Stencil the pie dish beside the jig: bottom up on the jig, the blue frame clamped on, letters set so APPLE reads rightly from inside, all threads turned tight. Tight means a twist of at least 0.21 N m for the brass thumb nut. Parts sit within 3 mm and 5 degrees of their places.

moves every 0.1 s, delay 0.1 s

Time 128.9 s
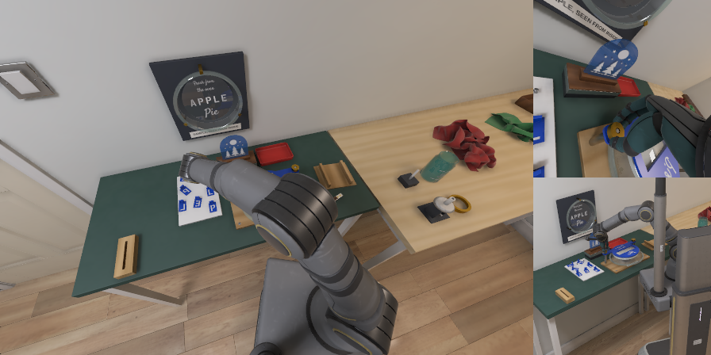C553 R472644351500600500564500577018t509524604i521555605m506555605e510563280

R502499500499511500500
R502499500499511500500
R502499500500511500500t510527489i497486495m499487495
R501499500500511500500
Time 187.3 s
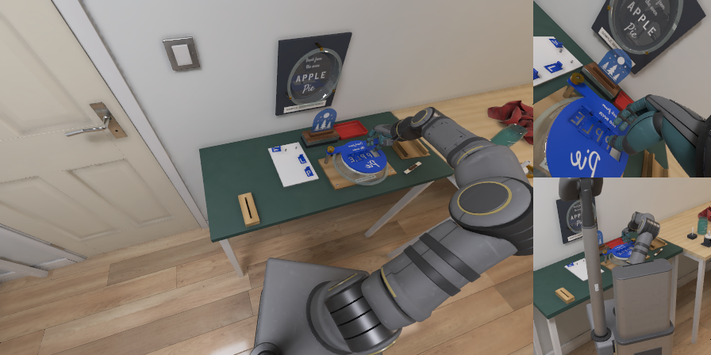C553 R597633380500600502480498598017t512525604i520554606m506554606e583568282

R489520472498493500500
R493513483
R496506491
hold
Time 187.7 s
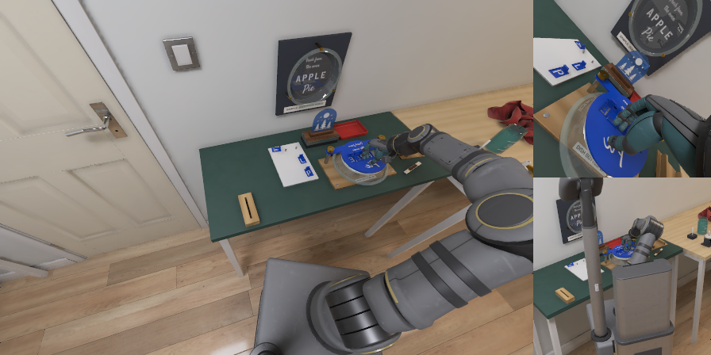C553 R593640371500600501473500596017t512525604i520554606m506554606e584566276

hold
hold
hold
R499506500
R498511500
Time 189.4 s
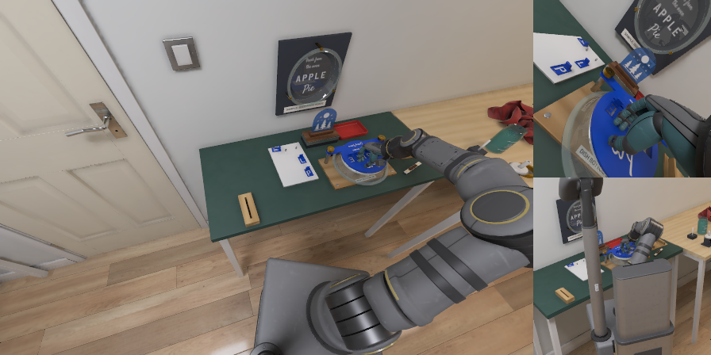C553 R592645373500600500472500596017t512525604i520553606m506554606e586568278

R500498502
R500496500
R501492497
R502488494
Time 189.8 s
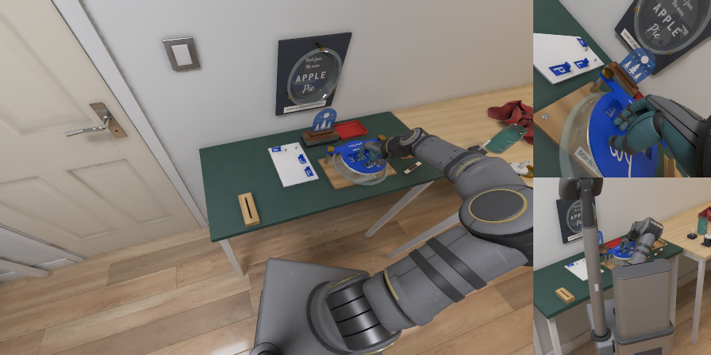C553 R592644374500600500472500596017t512525604i520553606m506554606e585569279

R502485493
R502485493
R501489495
hold
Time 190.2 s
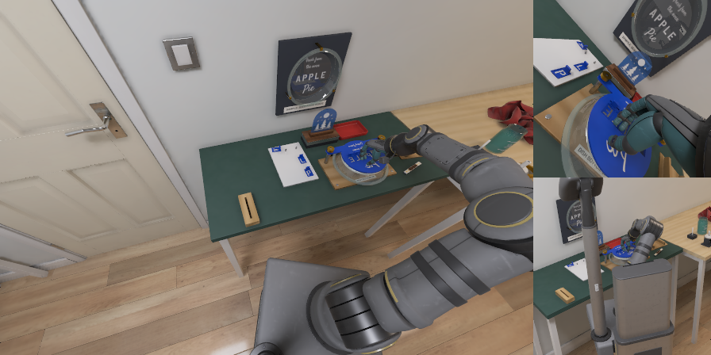C553 R592640372500600500472500596017t512525604i520553606m506554606e584567277

hold
hold
hold
R500494500
R500489500
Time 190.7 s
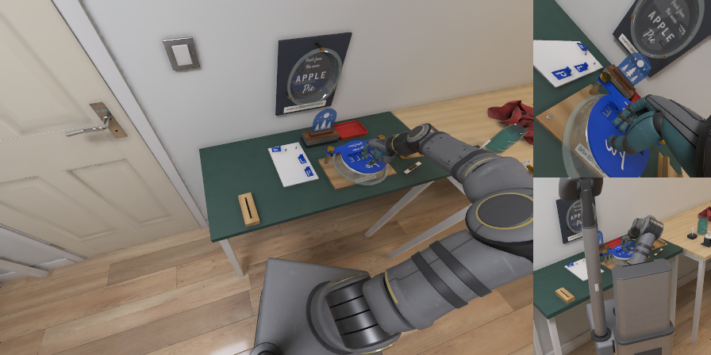C553 R592639371500600500472500596017t512525604i520553606m506554606e584566276

R500485500
R500485500e499497497
hold
R501494501
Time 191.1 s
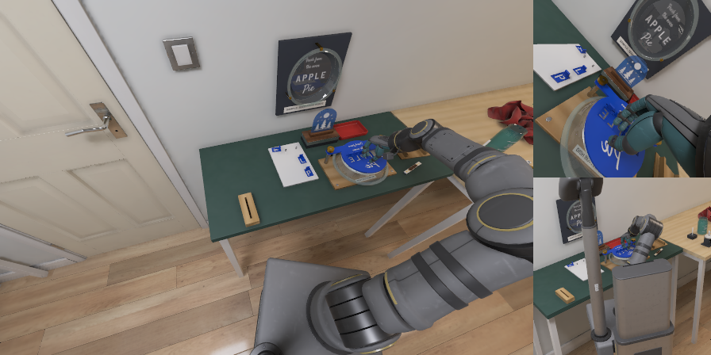C553 R592635371500600500472500596017t512525604i520553606m506554606e583565275

hold
hold
hold
B501500501
B506499511
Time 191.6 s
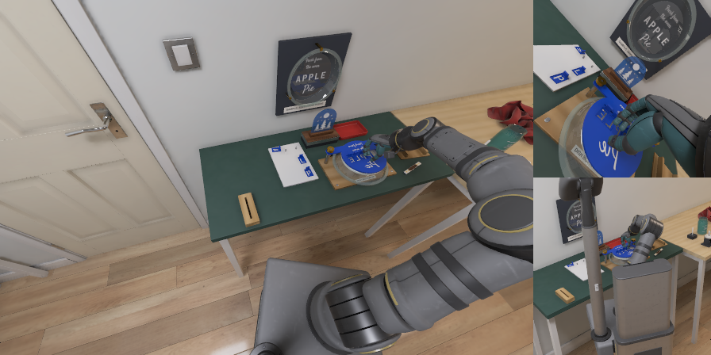C553 R592634371500600500472500596017t512525604i520553606m506554606e583565275

R500500500 B517497528
B528496545
B536496557
B538496561
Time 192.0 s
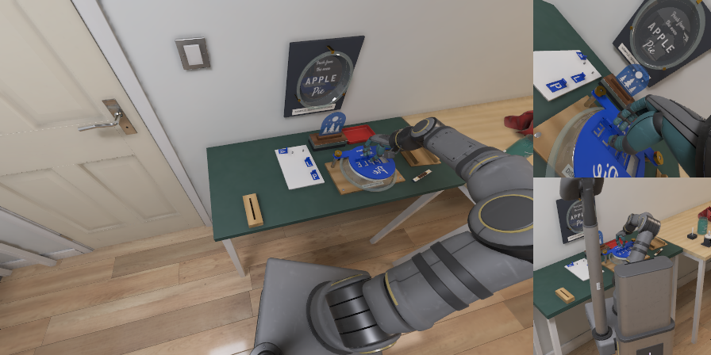C553 R592634372500600500472500596017t512525604i520553606m506554606e583565275

B535496556
B527496544
B515498526
hold
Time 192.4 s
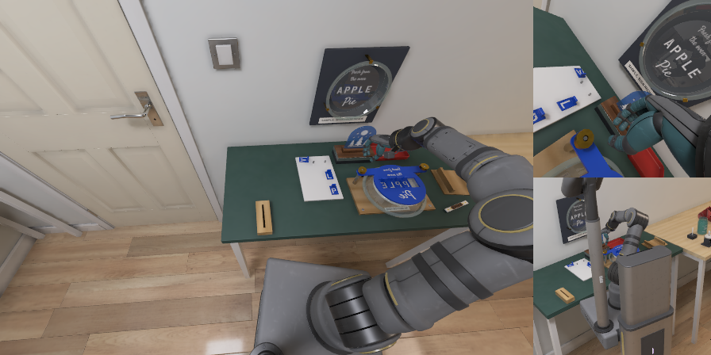C553 R592635371500600500472500596017t512525604i520553606m506554606e583565274

hold
hold
hold
hold
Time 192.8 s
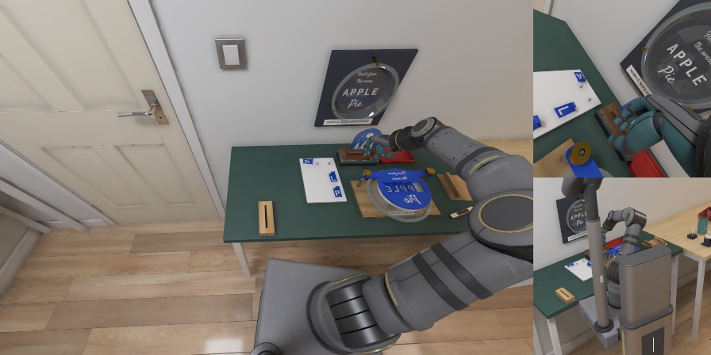C553 R592634371500600500472500596017t512525604i520553606m506554606e583565275

hold
R491500504500503500500i500499500m500499500
R481500509500506500500t500501500
R466499517500511500500
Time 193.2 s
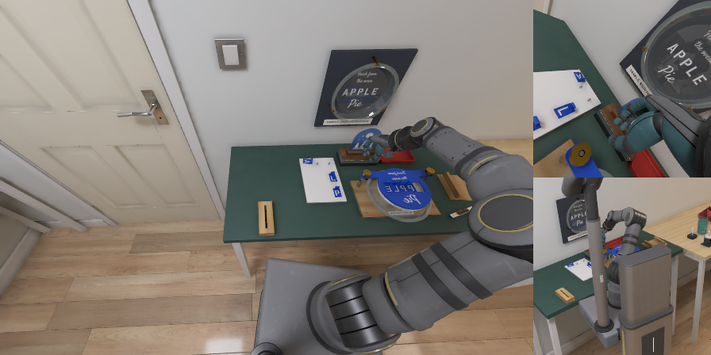C553 R591634372500600500473500596016t512525604i520553606m506554606e583565275

R454500523500515500500
R443499529500519500500
R437500531500522500500
R442503528500529500500
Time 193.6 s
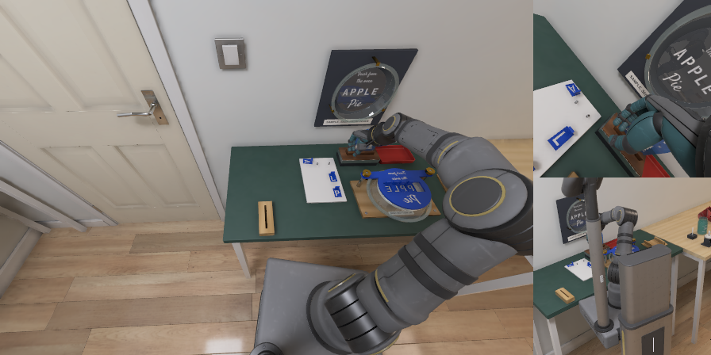C553 R577635379500600499489501599015t512525604i520553606m506553606e574561280

R451507523501535500500
R463511518501541500500
R471513514501545500500
R478514511501548499500
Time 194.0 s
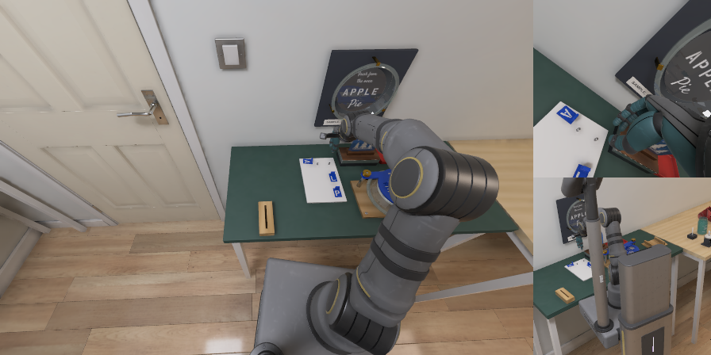C553 R563638386499600498526502597015t512525604i520553606m506553606e557558288

R482515510502549499500
R485517509502549498500e464521528
R486518508501549498500
R486519507501549499500
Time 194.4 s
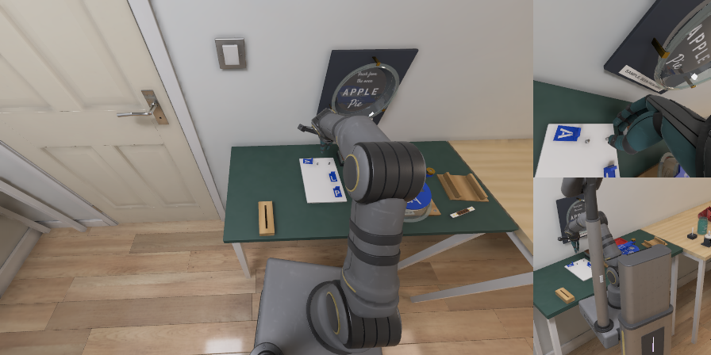C553 R557643389499600499570501571015t512525604i520553606m506553606e542561296

R486519507501549499500
R486519506501548499500
R488518506500546499500
R489517504500540500500
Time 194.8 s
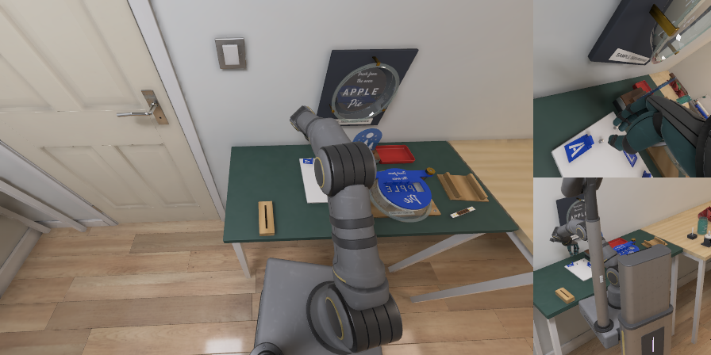C553 R553648391500600500596500526015t512525604i520553606m506553606e535572307

R491514503500533500500
R494509501500522500500
hold
R500501500500505500500
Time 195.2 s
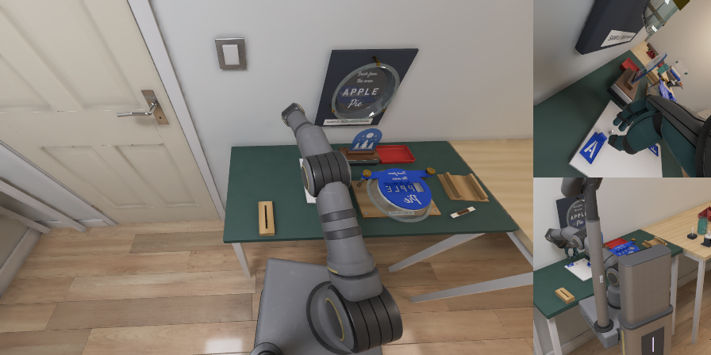C553 R550653392500600500600500492015t512525604i520553606m506553606e532587315

R501500500
hold
hold
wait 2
R500508500
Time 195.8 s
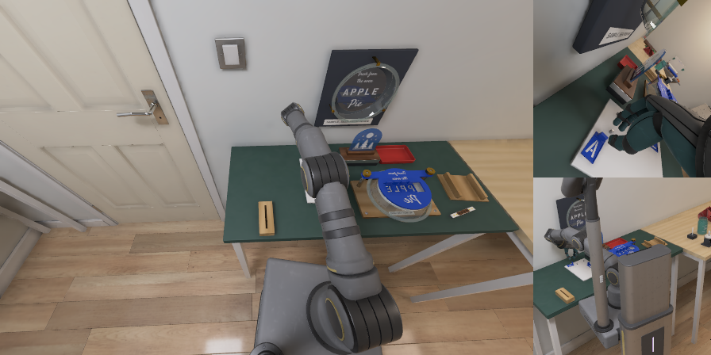C553 R550653392500600500599500490015t512525604i520553606m506553606e532589316

R500517501
R500524501
R500525502
R501518501
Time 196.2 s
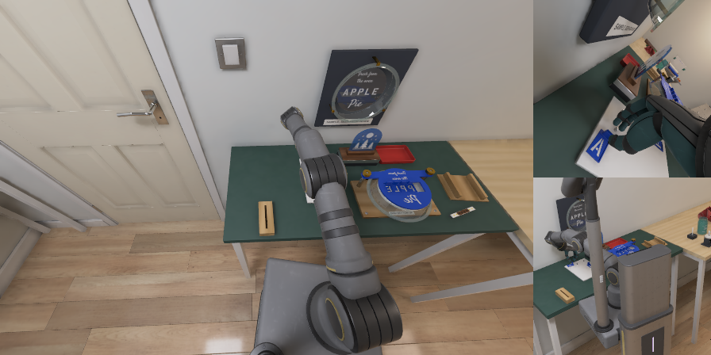C553 R550658393500600500599500490015t512525604i520553606m506553606e531591317

R501510501500500501500
hold
Rt500502500i500496500m500497500
Rt500504500i500494500m500494500
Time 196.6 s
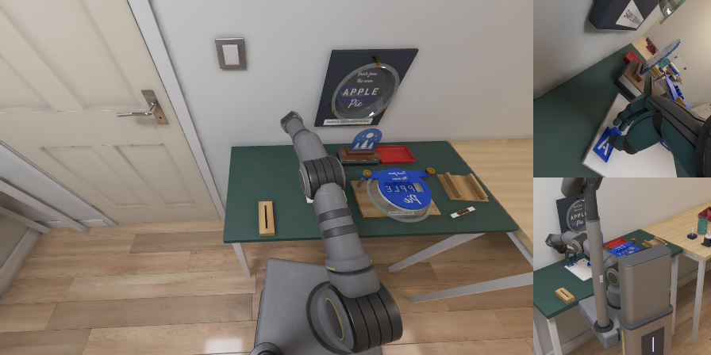C553 R550661393500600500599500490015t512526604i520552606m506553606e531594318

Ri500494500
Rt500504500i500493499m500494499
Rt500504500i500494499m500494499
Rt500504500m500495500
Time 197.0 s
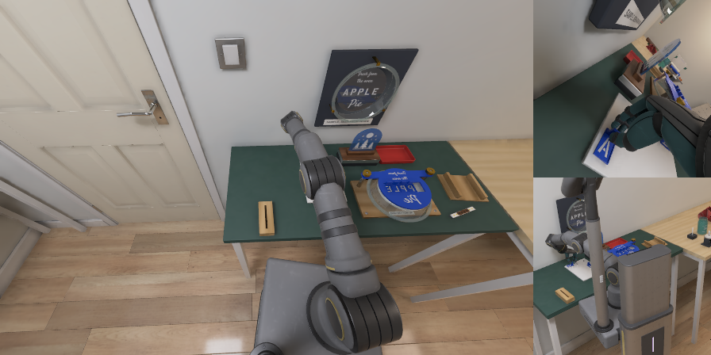C553 R550662393500600500599500490004t512529604i520545605m506546605e532594318

Rt501503499i499499499m499499499
Rt501507497i499498499m499498498
R500499500t501510496i498497498m499497497
R501493500t501509497i499496498m500497498
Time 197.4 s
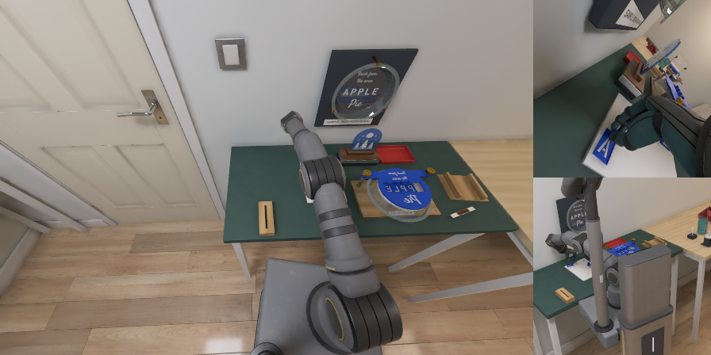C553 R550661393500600500599500490002t513531604i520544605m505545605e532594318

R501487500i499495498m500496498
R501482499
R501482499
R500486499
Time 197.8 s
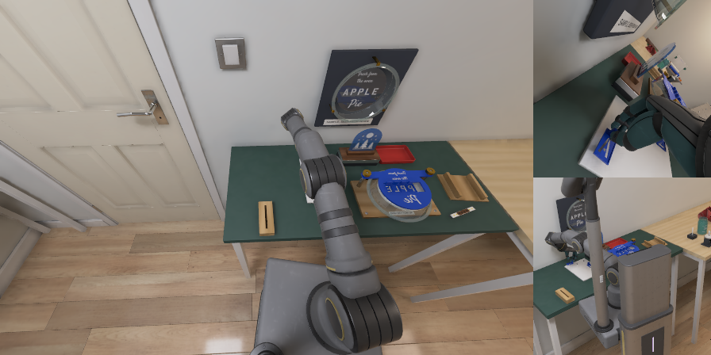C553 R550658393500600500599500490001t513531604i520544605m506545605e532592317

hold
hold
R501499500
hold
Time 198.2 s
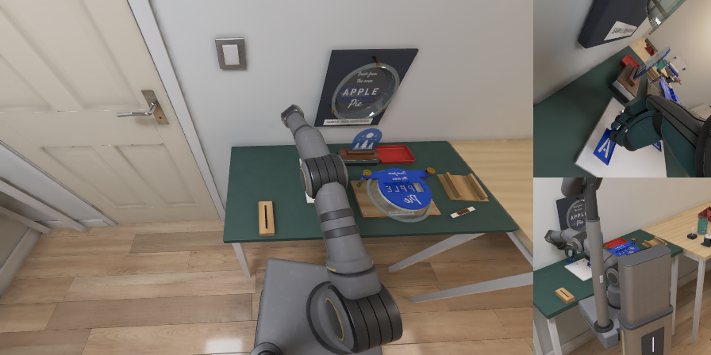C553 R550655393500600500599500490001t513531604i520544605m506545605e532591317

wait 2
R505492498499496499500
R511484495499491499500
R520471491498483498500
R529462486498476497500
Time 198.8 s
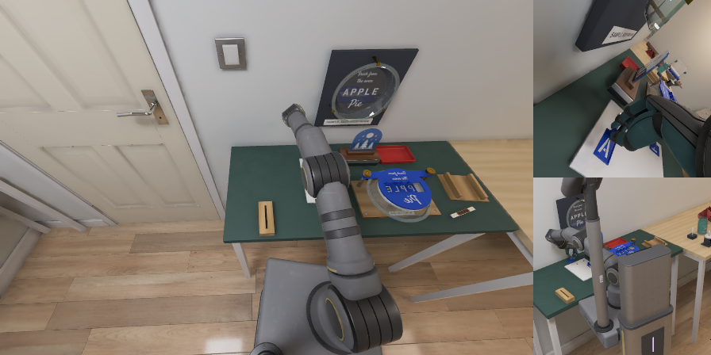C553 R551653392500600499600499495001t513531604i520544605m506545605e532589316

R540456481498469496500
R549455476498464495500
R558461471497461495500
R563469468497461494500
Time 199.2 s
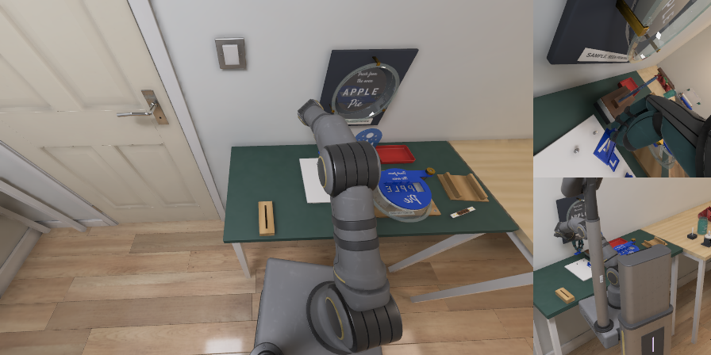C553 R564640387505600498596496527001t513531604i520544605m506545605e536571305

R567480465498462494500
R568488464499464494500
R569495463500465495500
R568499464500467496500
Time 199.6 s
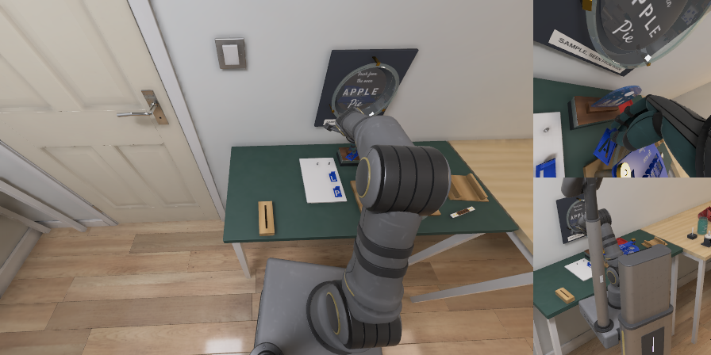C553 R584633376512599499577491564001t513531604i520544605m506545605e544557290

R562500468501470496500
R555500472501474496500
R549499476501477496500
R546500478501479496500
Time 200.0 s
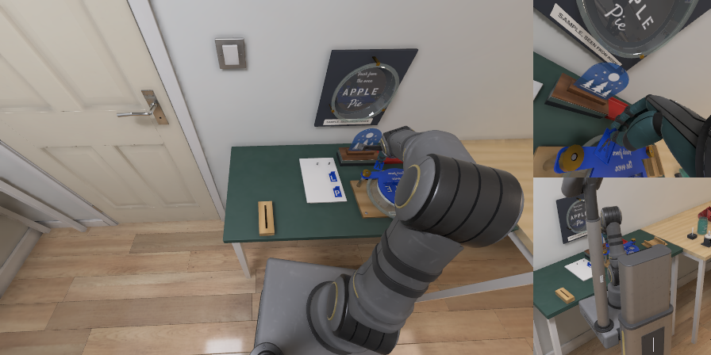C553 R603633366515599504552489584001t513531604i520544605m506545605e552553280

R545500479502480496500
R544500479502480496500e548508471
R544501479502480497500e552513466
R547503477503477497500e559522460
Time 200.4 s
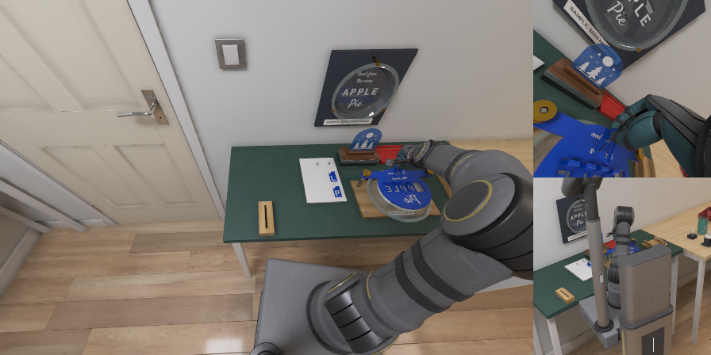C553 R616634360517598508532486594001t513531604i520544605m506545605e565554273

R548505477504476497500
R543506479504477497500
R532507484504482497500
R519506490
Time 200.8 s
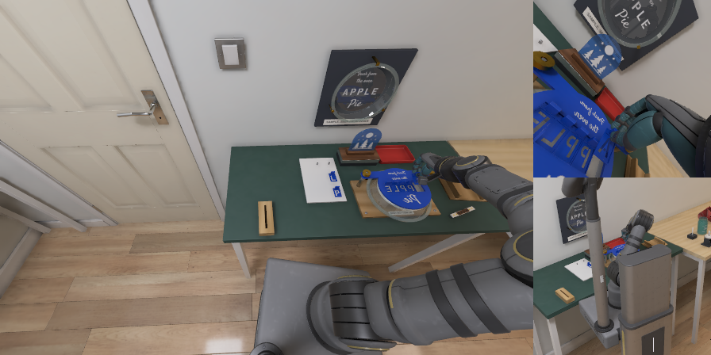C553 R629636353517597515508483598001t513531604i520544605m506545605e582561261

hold
hold
R501501500500499500500
hold
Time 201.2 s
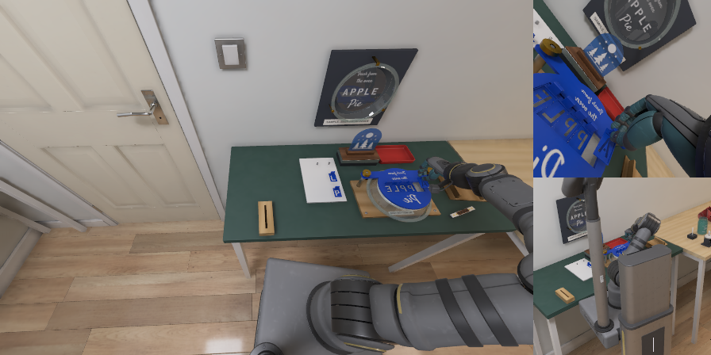C553 R633637352517597518502481598001t513531604i520544605m506545605e589566256

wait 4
R500500501
R499500501
hold
hold
hold
R499506501
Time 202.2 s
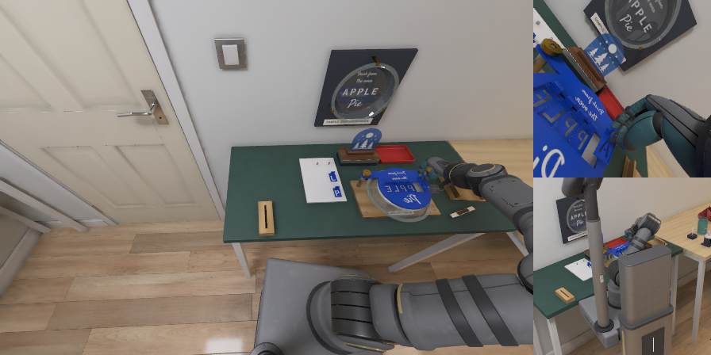C553 R633638352517597518501481598001t513531604i520544605m506545605e589566256

R499512501499500500500
R499516501
R499515500
R497510498
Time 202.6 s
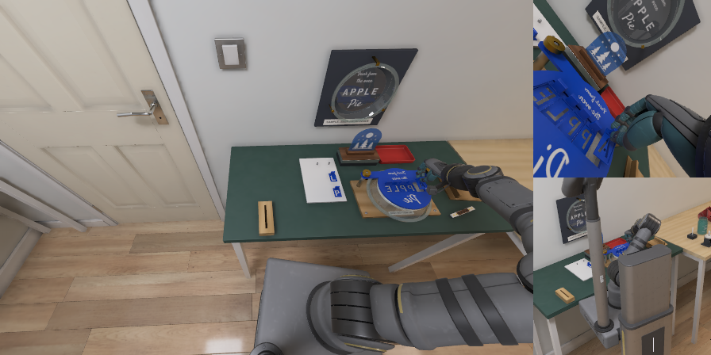C553 R632640352517597518501482598001t513531604i520544605m506545605e590567257

R496505497499500501500t500509497m499497499
R498503498496500505500
R501504501492499510500
R503505503489499514500
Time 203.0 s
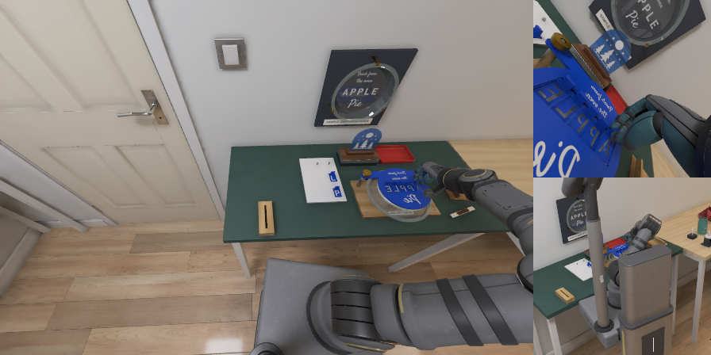C553 R632643351516597517501483599000t512532604i520543605m505545605e590568257

R504506504488499515500
R504504503490500512500
R503503503494500507500t501506499i499496499
R502501502t500502500i500499500m500499500
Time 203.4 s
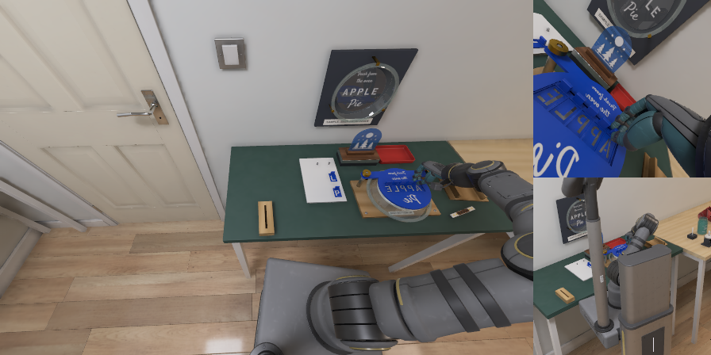C553 R632644352501600506502494600001t511532604i520544605m505546605e592570264

R501500501t500499500i500501500m500501500
Rm500502500
Rt500499500i500502500m500502500
Rt500498500i500503500m500503500
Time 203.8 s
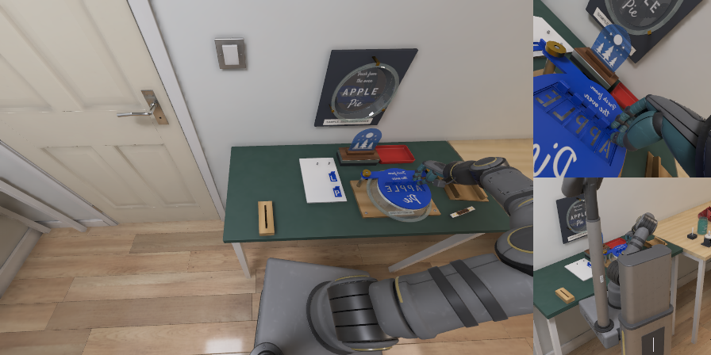C553 R633644352498600503502497600004t511530604i521545605m505547605e592571265

Rt500495500i500507500m500506500
Rt501495500i500507500
Rt501498500
Rt501499500
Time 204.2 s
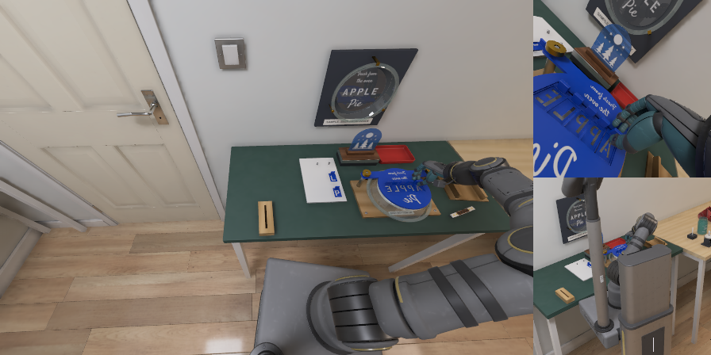C553 R633645352498600503502497600013t512526604i521551605m505552605e592571265

hold
hold
R500490500
R500479498t500497500i499503500m500503500
R500464493t500491500i499509500m500509500
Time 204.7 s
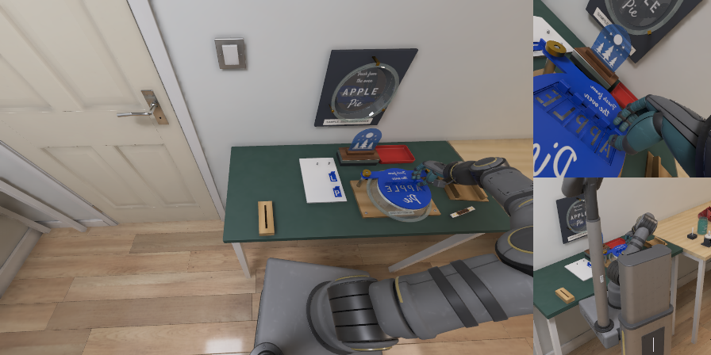C553 R633644352498600503502497600016t512525604i521553605m505553605e592571265

R500453487t500486500i500513500m500514500
R500447481t500486500i500514500m500514500
R501446477
R501453478
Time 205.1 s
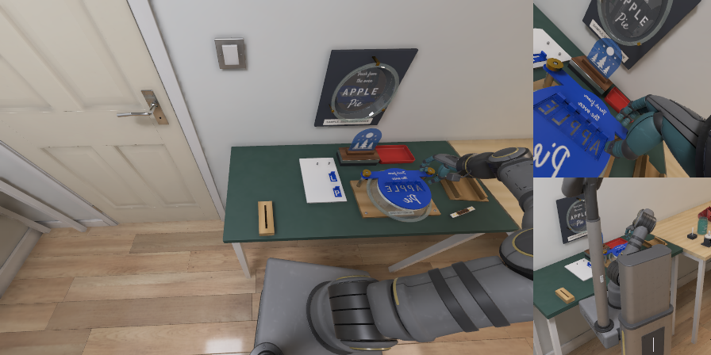C553 R633632349498600504502497600041t512513604i520566605m505566605e588566263

R501463482
R500477489
hold
hold
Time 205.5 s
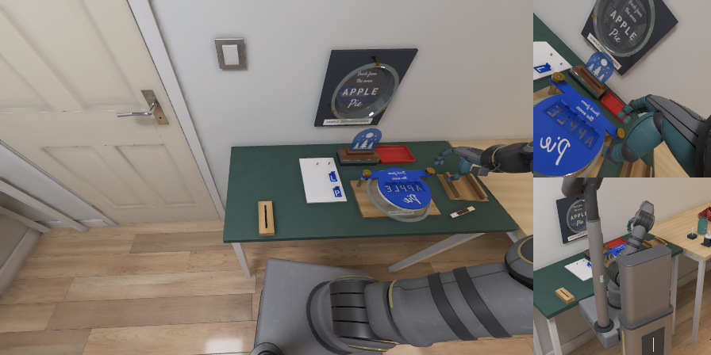C553 R633619343499600504502496600050t512508604i520571605m505570605e582561259

hold
hold
hold
hold
